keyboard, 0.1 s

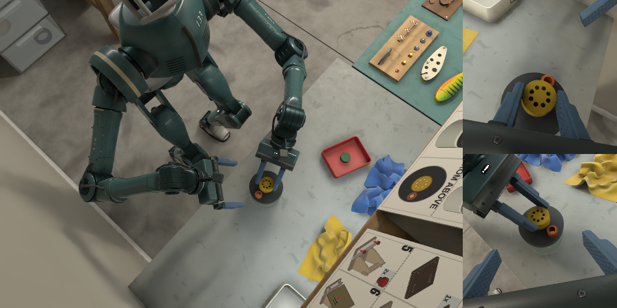R -43 1029 279, 72 68 12, 17 0 -99, 110. L 45 1082 295, -31 66 -68, -91 -1 41, 42. Base. Camera 1207, -5 94 34, 100 5 0

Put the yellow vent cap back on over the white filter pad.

L> f4 x10
